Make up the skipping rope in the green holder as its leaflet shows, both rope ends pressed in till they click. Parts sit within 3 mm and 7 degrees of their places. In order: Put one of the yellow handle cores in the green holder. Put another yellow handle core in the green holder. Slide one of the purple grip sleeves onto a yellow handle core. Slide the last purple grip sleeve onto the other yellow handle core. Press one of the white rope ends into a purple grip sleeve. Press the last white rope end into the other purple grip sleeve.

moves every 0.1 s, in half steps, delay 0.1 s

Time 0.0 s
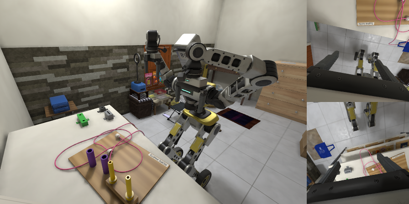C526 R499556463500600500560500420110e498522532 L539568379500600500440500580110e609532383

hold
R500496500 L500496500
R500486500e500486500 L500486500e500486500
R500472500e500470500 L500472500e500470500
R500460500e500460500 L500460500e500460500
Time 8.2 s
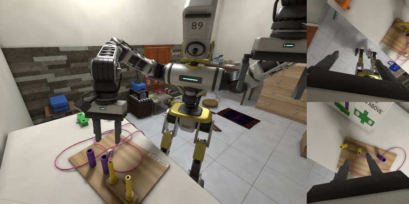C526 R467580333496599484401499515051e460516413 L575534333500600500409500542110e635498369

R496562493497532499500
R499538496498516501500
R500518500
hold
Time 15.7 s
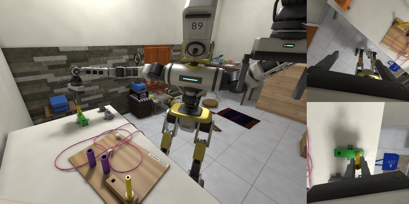C526 R377606452490598485416500555016e443562498 L575534333500600500409500542110e635498369

R500512500
R500512500
R500512500
R500512500
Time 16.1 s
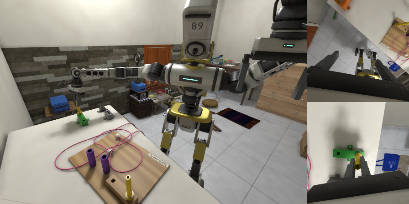C526 R377608452490598485416500555016e443562498 L575534333500600500409500542110e635498369

R500510500
hold
hold
R500500500500500500516
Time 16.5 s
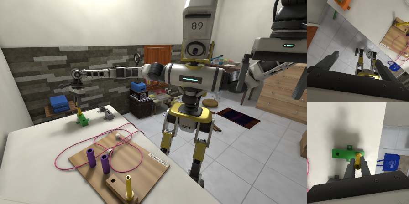C526 R377610452490598485416500555016e443562498 L575534333500600500409500542110e635498369

hold
hold
R500486500
R500466500
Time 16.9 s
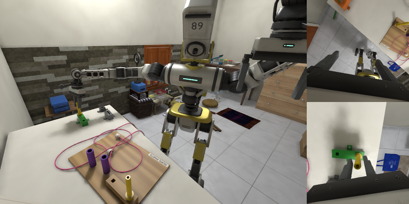C526 R377610452490598485416500555032e443562498 L575534333500600500409500542110e635498369

R506442492e496496493
R516420480502498499500e492490488
R532424458502496499503e492486488
R552450434500496500500
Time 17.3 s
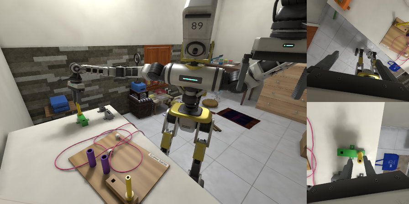C526 R379598450490598485416500554032e442561497 L575534333500600500409500542110e635498369

R564474421500496500500
R569490418
R570496413499496498500
R570498413499496498503
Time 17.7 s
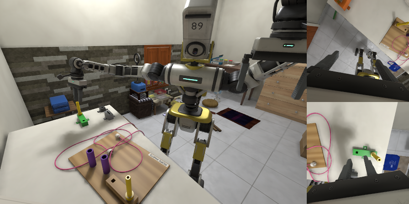C526 R391591434490598485415499552035e441558495 L575534333500600500409500542110e635498369

R570498413499496498500
R570498413499496498500
R570500413499496498500
R571500415500496500500
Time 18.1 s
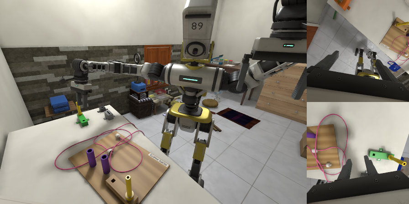C526 R406590415491598485413499550038e437551489 L575534333500600500409500542110e635498369

R569498416498494501500
R568496414497494499504
R570498413
R570498413500496500500e497452421
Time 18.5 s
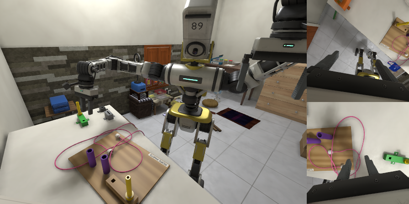C526 R421590396491598485411500547042e434541476 L575534333500600500409500542110e635498369

R568498414500496500500e502454417
R568496414497496499500e507460415
R571498415497496499500
R569498416500496500503
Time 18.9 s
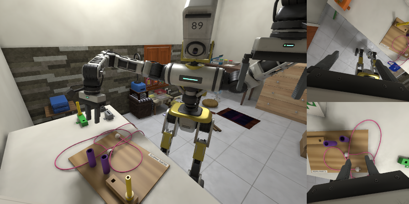C526 R435590380492599485411499545042e434532458 L575534333500600500409500542110e635498369

R569498416500496500500
R568496414498494501500
R571496415
R571498415499496498503e546486411
